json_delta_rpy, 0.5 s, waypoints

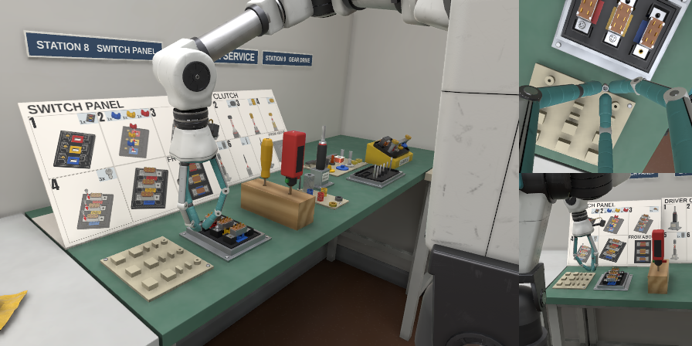R 473 -127 69, 4 -12 -99, -96 26 -7, 7, tips 0 -11 199, 9 5 200, -7 4 199. Camera 32 340 377, 52 -80 -30, -83 -55 4

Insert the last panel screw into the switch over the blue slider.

{"arm": {"position": {"x": -32.9, "y": -42.4, "z": -4.7}, "rotation": {"roll": -0.1, "pitch": 0.2, "yaw": -22.2}, "grip": 0.03, "thumb": {"thumb_x": 0.0, "thumb_y": 2.3, "thumb_z": 0.4}, "index": {"index_x": -1.9, "index_y": -2.6, "index_z": -0.8}, "middle": {"middle_x": -0.1, "middle_y": 0.0, "middle_z": 0.0}}}
